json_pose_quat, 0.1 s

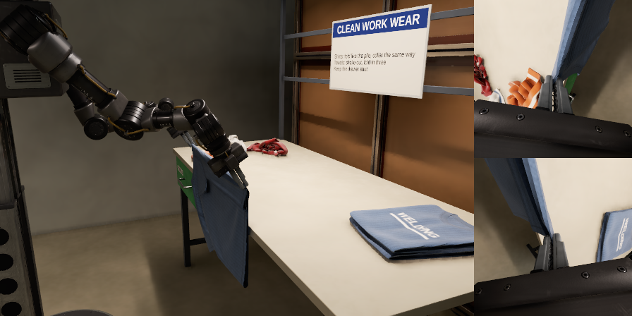R 628 -396 974, 51 1 -86, 86 1 51, 3. L 622 258 974, 52 1 -86, -86 -1 -52, 4. Base. Camera 226 -1445 1340, 33 91 -24, 94 -35 -1
{"right": {"position": [0.628, -0.396, 0.974], "rotation": [0.186, 0.679, 0.685, 0.189], "gripper": 0.003}, "left": {"position": [0.622, 0.258, 0.974], "rotation": [0.192, -0.685, 0.677, -0.188], "gripper": 0.004}, "base": [0.000, 0.000, 0.000]}

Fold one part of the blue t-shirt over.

{"right": {"position": [0.632, -0.397, 0.939], "rotation": [0.166, 0.684, 0.691, 0.165], "gripper": 0.002}, "left": {"position": [0.626, 0.259, 0.940], "rotation": [0.169, -0.691, 0.684, -0.164], "gripper": 0.002}}
